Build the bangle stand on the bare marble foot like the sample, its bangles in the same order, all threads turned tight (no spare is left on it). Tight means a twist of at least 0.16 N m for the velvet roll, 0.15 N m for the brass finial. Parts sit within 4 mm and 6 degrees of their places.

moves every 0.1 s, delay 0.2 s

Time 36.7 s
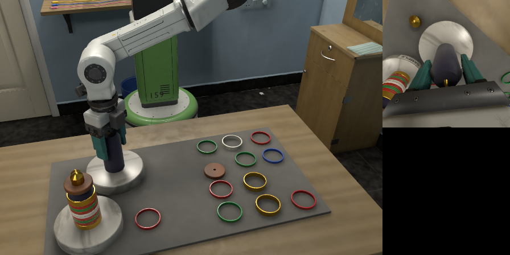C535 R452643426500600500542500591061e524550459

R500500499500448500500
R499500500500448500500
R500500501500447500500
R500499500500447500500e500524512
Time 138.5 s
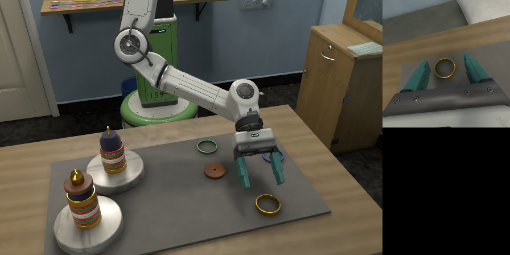C535 R547650398516553417402500481073e465599484

hold
hold
hold
R501509495
R502520490
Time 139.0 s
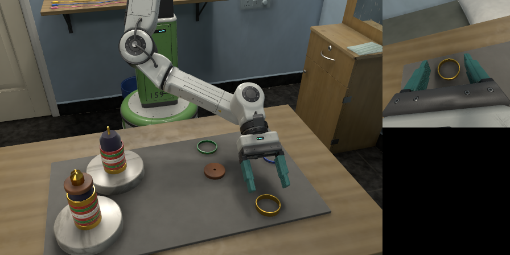C535 R548650398516553417402500481073e466599484

R502524492
R501522496
R500514498
hold
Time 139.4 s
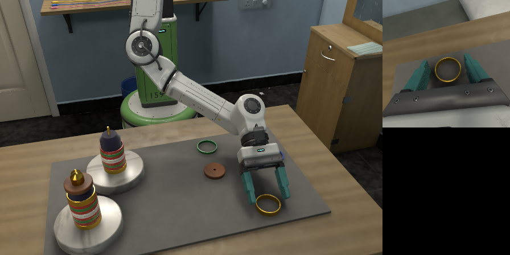C535 R549659395516553417402500481073e471600484

hold
R500499500500500500481
hold
hold
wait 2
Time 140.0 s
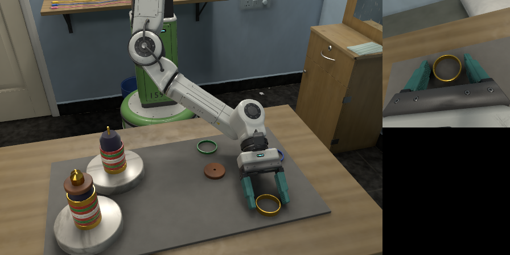C535 R549660394516553417402500481073e472600484

hold
hold
hold
R500500501500500500494
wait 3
R499489500
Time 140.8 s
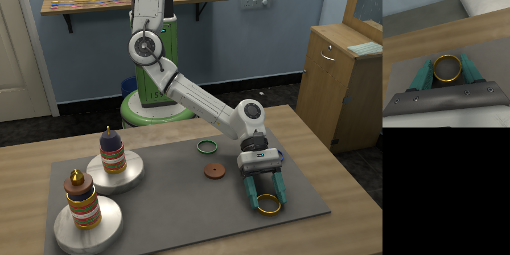C535 R549660394516553416402500481059e472600484

R496479501
R483471504500502500500
R469470509500503500500
R458472512499503500500
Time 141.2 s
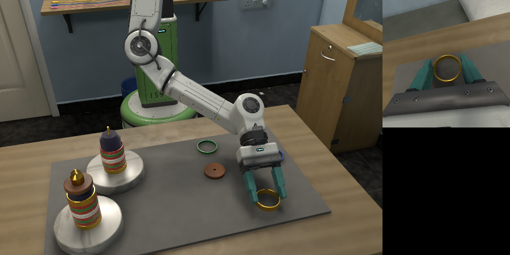C535 R546653395515553417402500482059e467600484

R453477514499504500500
R452480514500504500500
R451480514500504500500
R450480514500505500500
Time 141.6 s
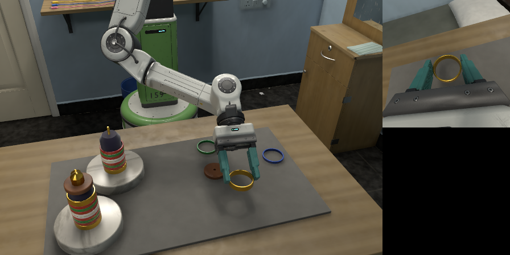C535 R530644401512552416401500486059e453600490

R451480514500505500500
R451480513500504500500
R451480514500504500500
R451480514500504500500
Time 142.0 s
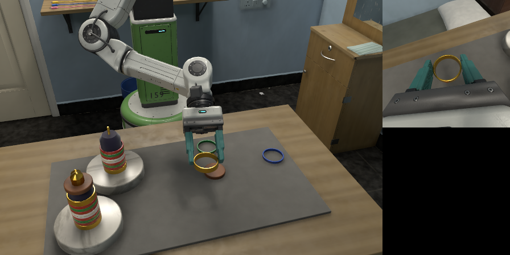C535 R509635407507552415400500493059e436597499

R451480514500504501500
R450480514500504501500
R450480514500504500500
R450481514500504500500e471478532
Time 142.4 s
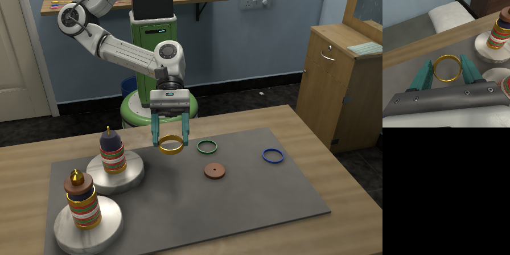C535 R485625414501552415400500499059e417586512

R451483514500504500500
R451489515500504500500
R452494514500504500500
R461499511500503500500
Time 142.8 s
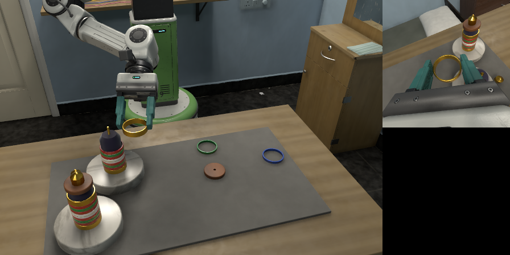C535 R464619420496552415400500505059e405576526

R473501507500502500500e494493521
R487501504
R496500502500501500500
hold
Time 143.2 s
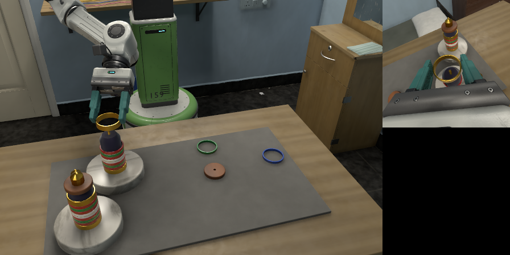C535 R452619424493552415400500508059e401572536

hold
R501510499
R500522499
R500529500
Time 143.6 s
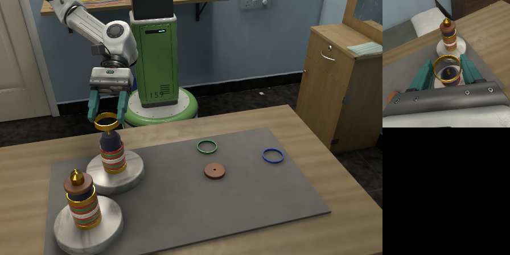C535 R452620424493553415400500509059e402573536

R500530500
R500526500
R500519500500500500514
R500509501
